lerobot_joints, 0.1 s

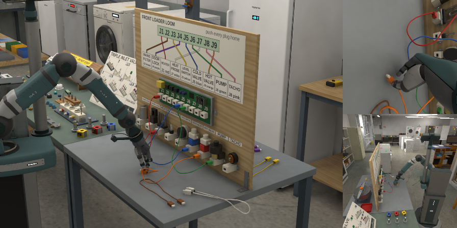R joints -90 46 97 12 -55, 74 586 27, 49 3 -87, -66 67 -34, 7, tips 15 31 124, 16 63 125, 6 44 75. Torso joints 668. Base. Camera 2051 -31 995, -88 33 -33, 35 94 -1
{"j1.pos": -90.4, "j2.pos": 45.8, "j3.pos": 97.0, "j4.pos": 11.6, "j5.pos": -54.5, "grip.pos": 8, "thumb_x.pos": 15.2, "thumb_y.pos": 31.0, "thumb_z.pos": 124.3, "index_x.pos": 15.6, "index_y.pos": 63.0, "index_z.pos": 125.5, "middle_x.pos": 6.1, "middle_y.pos": 43.9, "middle_z.pos": 74.6, "t1.pos": 668.4, "forward.pos": 0.0, "left.pos": 0.0, "turn_left.pos": 0.0}

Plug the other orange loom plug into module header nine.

{"j1.pos": -90.2, "j2.pos": 45.6, "j3.pos": 97.4, "j4.pos": 11.3, "j5.pos": -54.7, "grip.pos": 8, "thumb_x.pos": 15.3, "thumb_y.pos": 31.0, "thumb_z.pos": 124.3, "index_x.pos": 15.5, "index_y.pos": 63.4, "index_z.pos": 125.5, "middle_x.pos": 6.1, "middle_y.pos": 43.8, "middle_z.pos": 74.6, "t1.pos": 668.4, "forward.pos": 0.0, "left.pos": 0.0, "turn_left.pos": 0.0}
